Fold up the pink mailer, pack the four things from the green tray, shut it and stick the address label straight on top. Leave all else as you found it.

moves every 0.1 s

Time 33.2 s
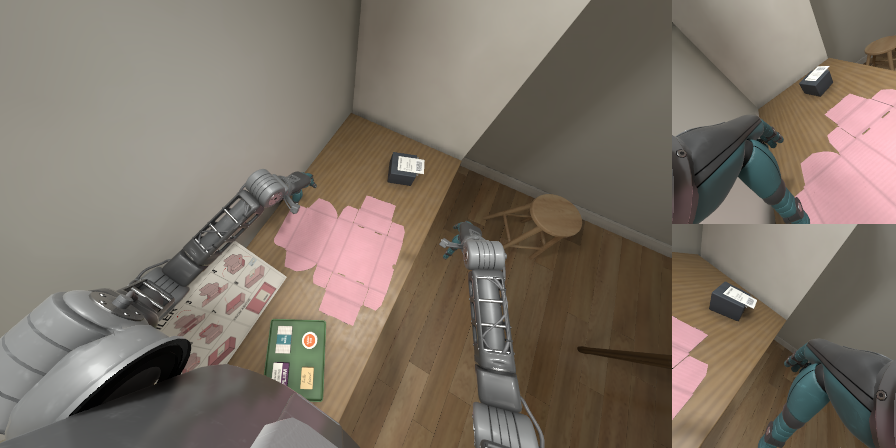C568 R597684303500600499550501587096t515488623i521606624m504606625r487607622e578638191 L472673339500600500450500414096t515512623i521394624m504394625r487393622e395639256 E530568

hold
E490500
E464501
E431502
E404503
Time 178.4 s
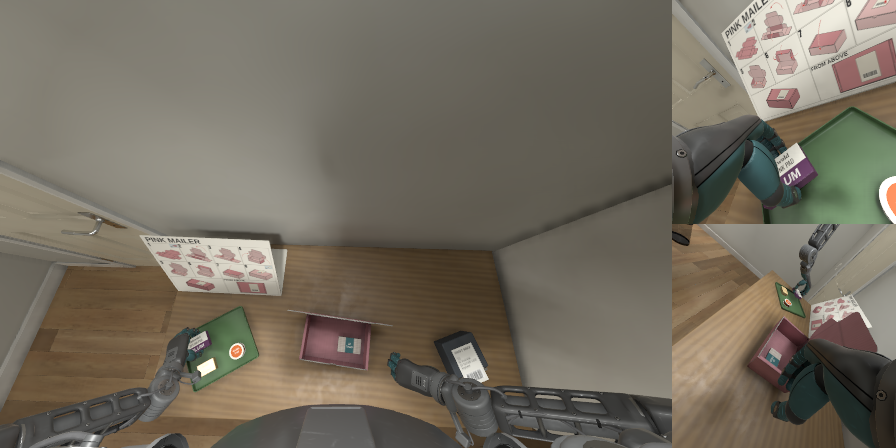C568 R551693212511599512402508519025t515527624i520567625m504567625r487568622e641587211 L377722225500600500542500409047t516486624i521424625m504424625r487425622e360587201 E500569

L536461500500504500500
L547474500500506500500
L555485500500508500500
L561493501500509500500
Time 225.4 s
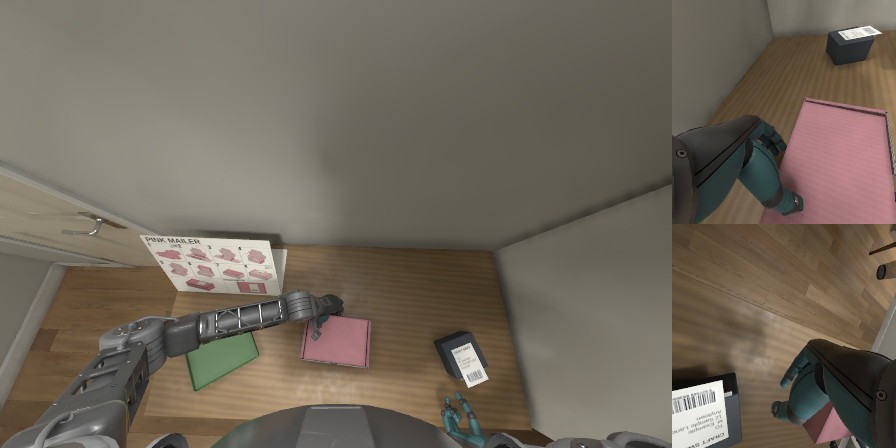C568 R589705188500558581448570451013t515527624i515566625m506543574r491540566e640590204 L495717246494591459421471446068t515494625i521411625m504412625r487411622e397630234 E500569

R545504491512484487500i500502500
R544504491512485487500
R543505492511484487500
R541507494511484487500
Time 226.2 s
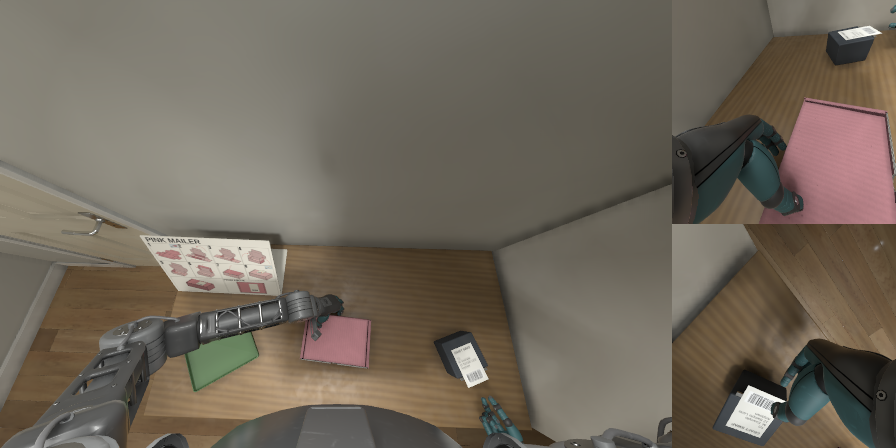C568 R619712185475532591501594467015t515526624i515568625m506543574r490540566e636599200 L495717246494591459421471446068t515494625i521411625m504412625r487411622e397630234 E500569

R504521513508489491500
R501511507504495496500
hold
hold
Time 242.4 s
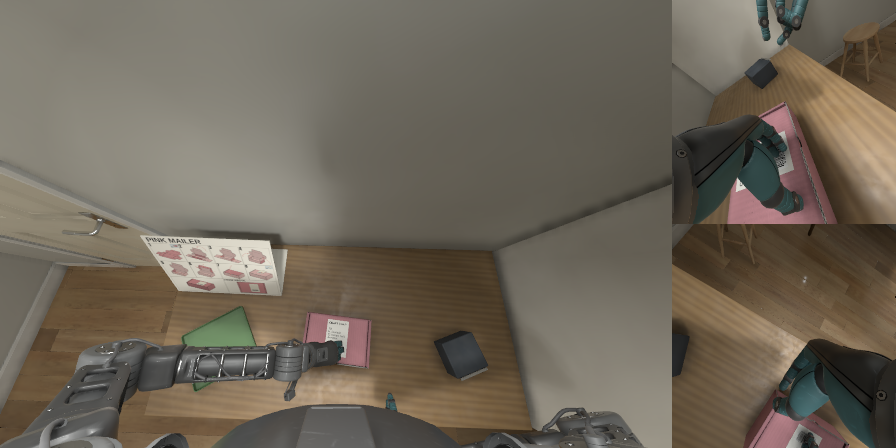C568 R537688192509570570491571430005t515533624i515561626m507544574r490540566e617624194 L490715218487599498401487496064t515494625i521414625m504416624r487411622e389628224 E500569

Li500494500
Rt500488501i500512500 L497501501m500488502
Rt500476501i500524500 L497487501i499493500
Rt500472500i500528500 L491477505500499501500i499496500m500490502
L479474512500498498500i500502500m500501500
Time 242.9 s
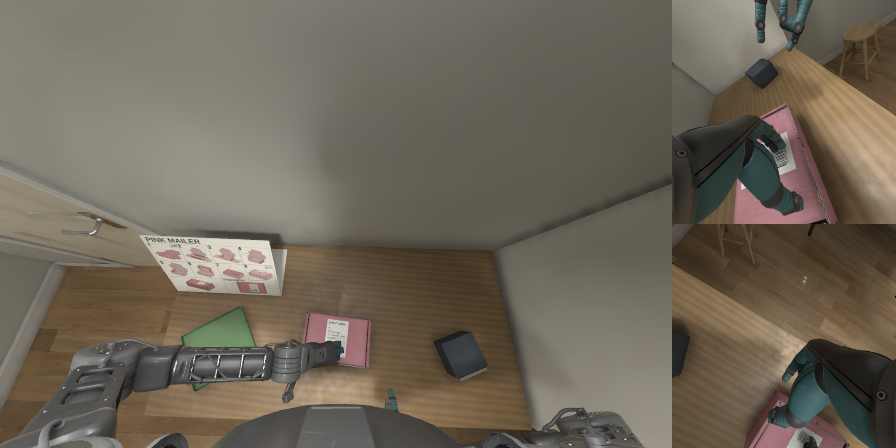C568 R537688192510570570491571430036t515512625i515582626m507544575r490540566e617624194 L488710219486599498401486496074t515494625i521407625m504404626r487411622e387626224 E500569

L465479518501497496500i500504500m500507499
L461481520501497495500m500508499
L462481519501497495500i500502500
L462481519501497495500
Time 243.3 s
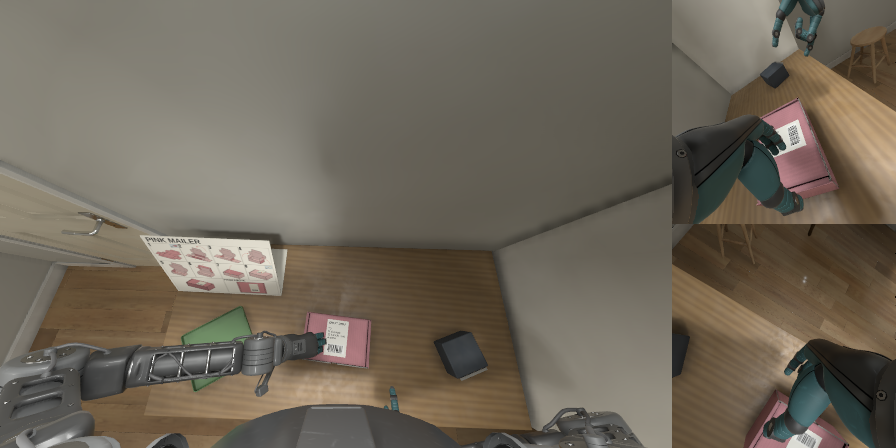C568 R537688192509570570491571430050t515503624i515591626m507544575r490540566e617624194 L474702226492600499401492492068t515494625i521411625m504411625r487411622e373611223 E500569

L462481519501497495500
L462482519501497494500
L470486515501498495500
L484493508
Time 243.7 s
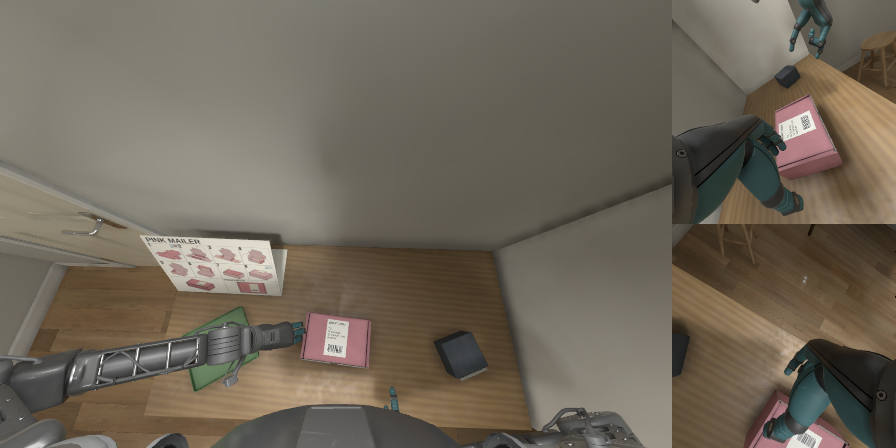C568 R537688192509570571491571430050t515503624i515591626m507544575r490540566e617624194 L460694234500600500401500488068t515494625i521412625m504412625r487411622e363594221 E500569

hold
L501500500
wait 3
L500501500
L499501499
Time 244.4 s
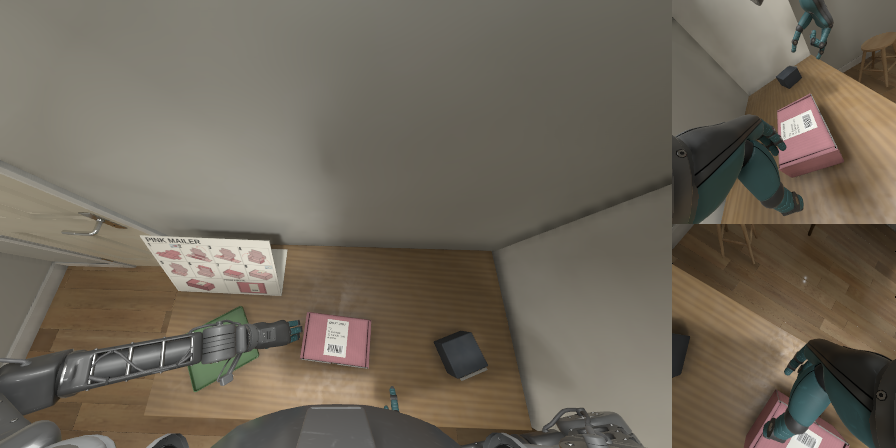C568 R537688192510570570491571430050t515503624i515591626m507544575r490540566e617624194 L459694235500600501401500488068t515494625i521412625m504412625r487411622e363593220 E500569

hold
hold
hold
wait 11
R499500500
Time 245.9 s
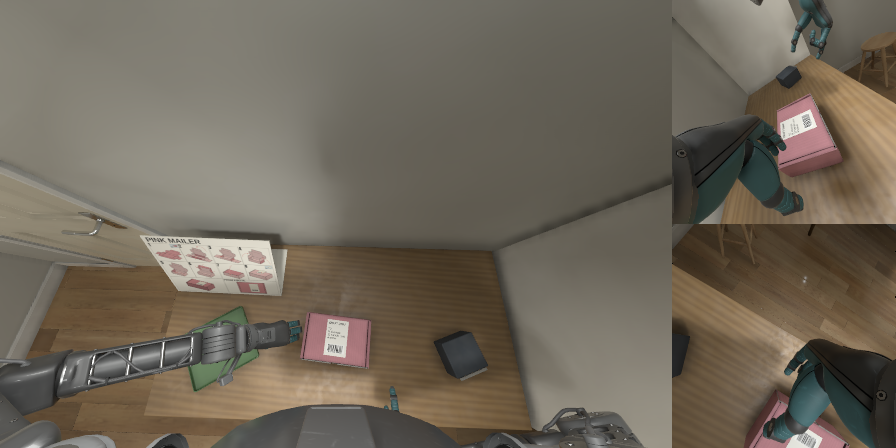C568 R537688192509570570491571430050t515503624i515591626m507544575r490540566e617624194 L459694234500600501401500488068t515494625i521412625m504412625r487411622e363593220 E500569

done
